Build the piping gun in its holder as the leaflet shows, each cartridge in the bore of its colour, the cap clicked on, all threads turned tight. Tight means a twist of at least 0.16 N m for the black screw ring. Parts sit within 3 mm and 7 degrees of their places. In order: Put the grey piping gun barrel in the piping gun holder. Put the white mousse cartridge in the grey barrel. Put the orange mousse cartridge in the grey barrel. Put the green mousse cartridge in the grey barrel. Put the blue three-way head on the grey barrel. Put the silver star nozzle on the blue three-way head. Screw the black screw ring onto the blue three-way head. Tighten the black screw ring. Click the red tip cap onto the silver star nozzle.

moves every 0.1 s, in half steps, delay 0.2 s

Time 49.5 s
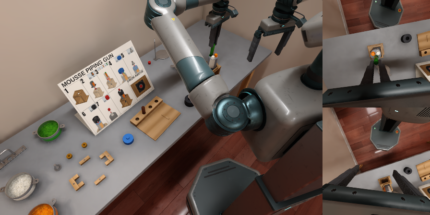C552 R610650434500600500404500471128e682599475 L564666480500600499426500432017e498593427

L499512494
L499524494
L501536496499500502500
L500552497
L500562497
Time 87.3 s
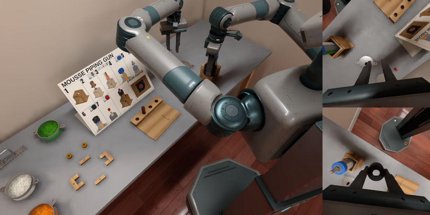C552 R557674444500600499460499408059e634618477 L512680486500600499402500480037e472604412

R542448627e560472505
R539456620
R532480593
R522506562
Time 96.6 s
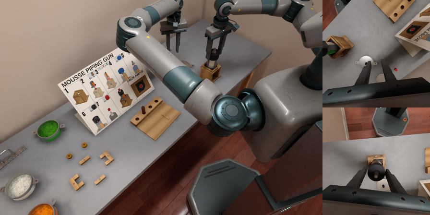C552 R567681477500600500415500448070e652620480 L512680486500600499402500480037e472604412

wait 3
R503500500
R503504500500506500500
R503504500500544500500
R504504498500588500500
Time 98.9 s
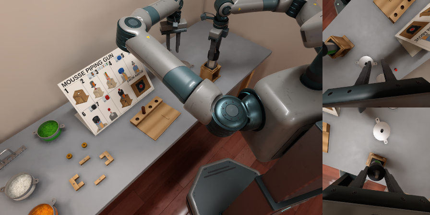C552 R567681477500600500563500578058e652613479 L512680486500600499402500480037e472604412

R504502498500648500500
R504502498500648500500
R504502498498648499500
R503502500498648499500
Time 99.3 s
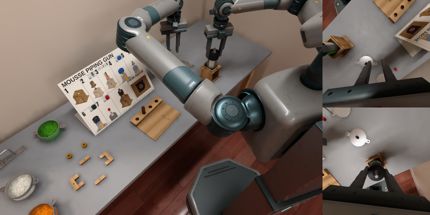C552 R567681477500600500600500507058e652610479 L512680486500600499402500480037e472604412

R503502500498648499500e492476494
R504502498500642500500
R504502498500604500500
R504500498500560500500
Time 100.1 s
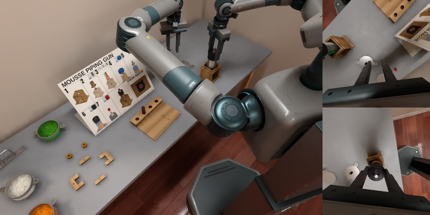C552 R567681477500600500537500407058e652603477 L512680486500600499402500480037e472604412

R503500500500500500512
hold
R501500498
hold
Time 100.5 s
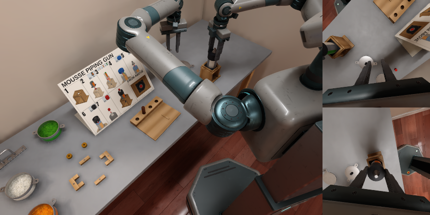C552 R567681477500600500536500407070e652603477 L512680486500600499402500480037e472604412

R503498497500492500500
R503498497500454500500
R503498497500410500500
R501498498500376500500
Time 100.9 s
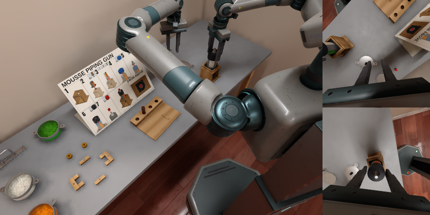C552 R567681477500600500538500408070e652604477 L512680486500600499402500480037e472604412

R503500500500362500500
R501498498500356500500
R503498500500354500500
R501498498500352500500
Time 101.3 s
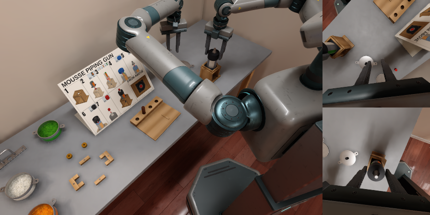C552 R567681477500600500586500450070e652607478 L512680486500600499402500480037e472604412

R504498498502352501500
R503498497502352501500
R503500497500352500500e497518503
R501500498500352500500
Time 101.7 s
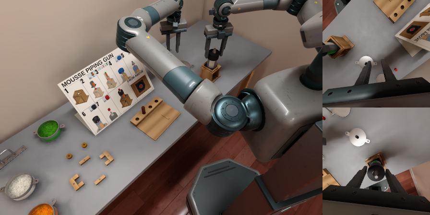C552 R567681477500600500596500528070e652611479 L512680486500600499402500480037e472604412

R501498498500352500500
R501498498500352500500
R503498497500352500500
R501498498500352500500
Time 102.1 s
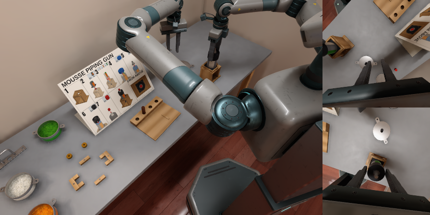C552 R567681477500600500545500589070e652613479 L512680486500600499402500480037e472604412

R501498498500352500500
R501498498500352500500
R503498497500352500500
R503498497500352500500e499514502
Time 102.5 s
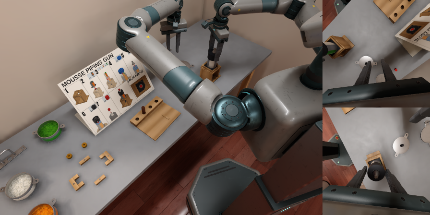C552 R567681477500600500466500594070e652616480 L512680486500600499402500480037e472604412

R503500500500352500500
R503498500500352500500
R503498500500352500500
R503498497500352500500
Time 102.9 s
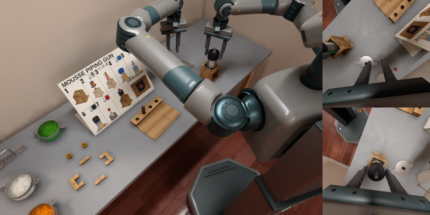C552 R567681477500600500408500540070e652618480 L512680486500600499402500480037e472604412

R503500497500360500500
R503498497500398500500
R501498498500440500500
hold
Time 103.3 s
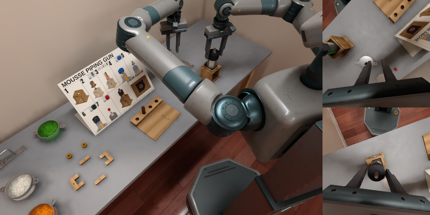C552 R567681477500600500407500462070e652621480 L512680486500600499402500480037e472604412

hold
hold
R503498500500500500482
hold
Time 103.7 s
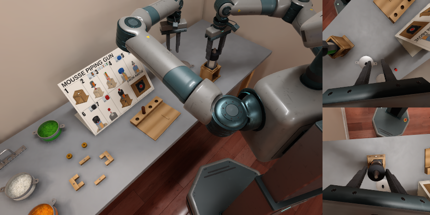C552 R567681477500600500415500447070e652621480 L512680486500600499402500480037e472604412

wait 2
R504498498500500500493
R503500497
R503504497500508500500
R501504498501546498500
R503504500500590500500e496492499
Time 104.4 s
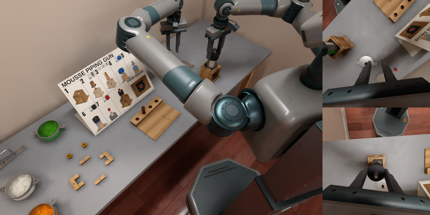C552 R567681477500600500415500447059e652621480 L512680486500600499402500480037e472604412

R503504500500624500500
R504504498500640500500
R504504498500646500500
R504504498500648500500
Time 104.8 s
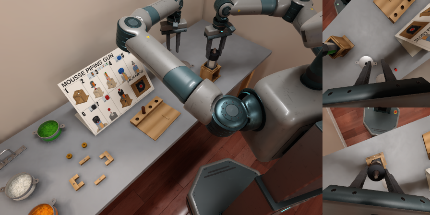C552 R567681477500600500402500481059e652620480 L512680486500600499402500480037e472604412

R503504500500648500500
R503502500500650500500
R503502500500650500500
R503502500500650500500e501486498
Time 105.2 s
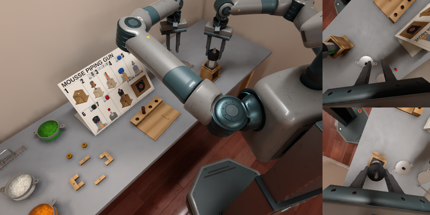C552 R567681477500600500418500557059e652618480 L512680486500600499402500480037e472604412

R503502500500650500500
R503502500500650500500
R504502498500650500500
R504502498500648500500
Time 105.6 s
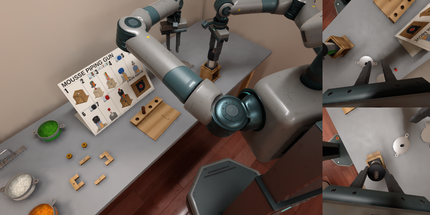C552 R567681477500600500486500599059e652616480 L512680486500600499402500480037e472604412

R503502500500648500500
R503502500500648500500
R503502500501650498500e495482496
R503502500501650498500
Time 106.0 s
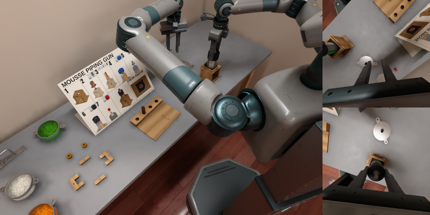C552 R567681477500600500562500578059e652614480 L512680486500600499402500480037e472604412

R503502500500650500500
R503502500500650500500
R503502500500650500500
R504502498500650500500
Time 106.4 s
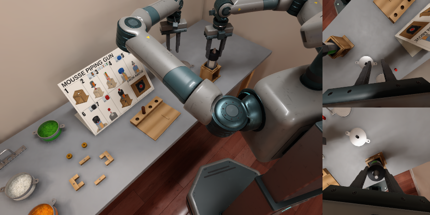C552 R567682477500600500600500509059e652611479 L512680486500600499402500480037e472604412

R504500498500650500500
R504500498500642500500e494476495
R503500500500604500500
hold
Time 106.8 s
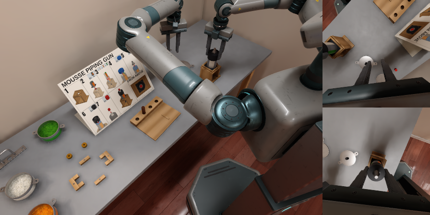C552 R567682477500600500574500433059e652608478 L512680486500600499402500480037e472604412

hold
R503500500500508500500
hold
hold
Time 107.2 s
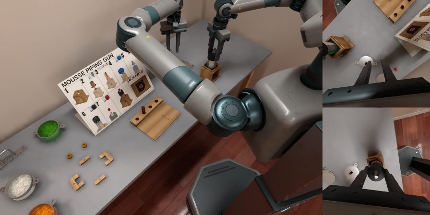C552 R567682477500600500538500408059e652605478 L512680486500600499402500480037e472604412

R504500498500500500512
hold
hold
hold
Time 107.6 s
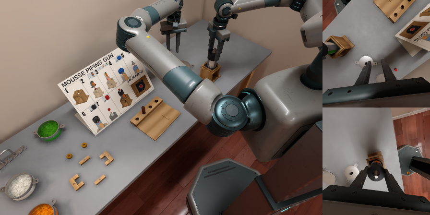C552 R567682477500600500537500407059e652605478 L512680486500600499402500480037e472604412

R501498498500494500500
R501498498500456500500
R501498498500412500500
R501498498500376500500
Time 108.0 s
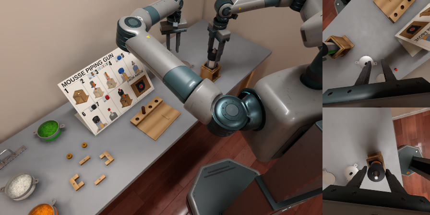C552 R567682477500600500538500407071e652605478 L512680486500600499402500480037e472604412

R501498498500360500500
R501498498500356500500
R501498498502354501500
R503498497502352501500
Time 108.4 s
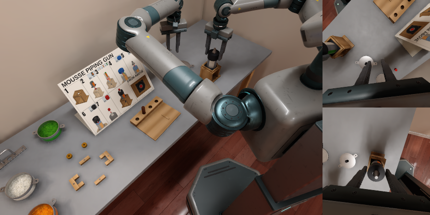C552 R567682477500600500581499442071e652608478 L512680486500600499402500480037e472604412

R503500497500352500500
R501500498500352500500
R501498498500352500500
R501498498500352500500e496516502
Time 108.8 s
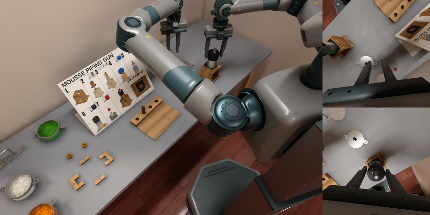C552 R567682477500600500598500519071e652612479 L512680486500600499402500480037e472604412

R503498497500352500500
R504498498500352500500
R503498497499352502500
R501498498499352502500
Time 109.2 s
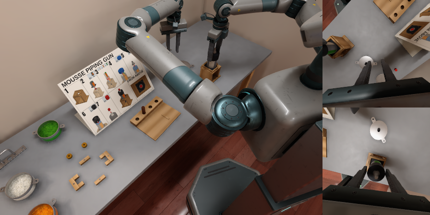C552 R567682477500600500554500584071e652614480 L512680486500600499402500480037e472604412

R501498498500352500500
R503498500500354500500
R501498498500352500500
R501498498500352500500e494510501
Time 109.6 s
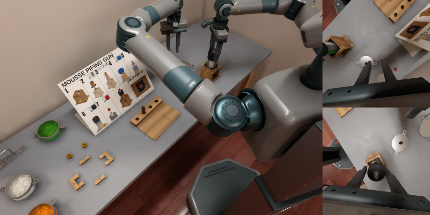C552 R567682477500600500475500597071e652617480 L512680486500600499402500480037e472604412

R501500498500352500500
R503498497500352500500
R503498497500352500500
R504498498500352500500
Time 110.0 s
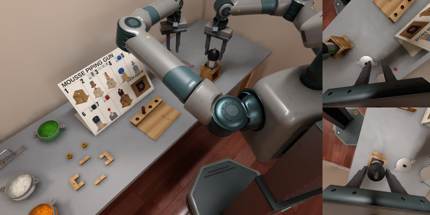C552 R567682477500600500412500548071e652619480 L512680486500600499402500480037e472604412

R503500500500360500500
R503498500500398500500
R501498498500442500500
hold
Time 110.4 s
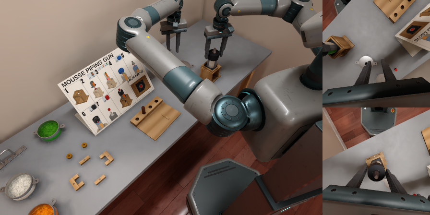C552 R567682477500600500405500470071e652621480 L512680486500600499402500480037e472604412

hold
hold
R503498500500500500481
hold
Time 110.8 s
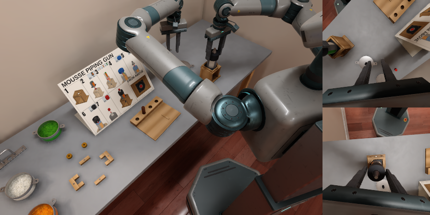C552 R567682477500600500415500447071e652622480 L512680486500600499402500480037e472604412

hold
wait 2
R504500498
R503502497500506500500
R503504497500542500500
